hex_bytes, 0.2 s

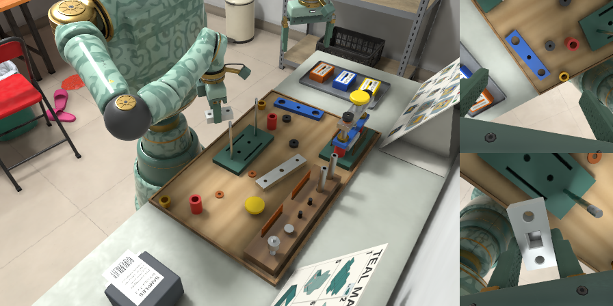R -63 668 820, 1 100 0, 24 0 -97, 35. L 195 542 965, 0 100 -1, -99 0 -13, 110. Base. Camera 822, -3 71 70, 100 4 0

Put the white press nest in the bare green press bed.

8B981575E8057FC633C5C800800800800800800000800800800
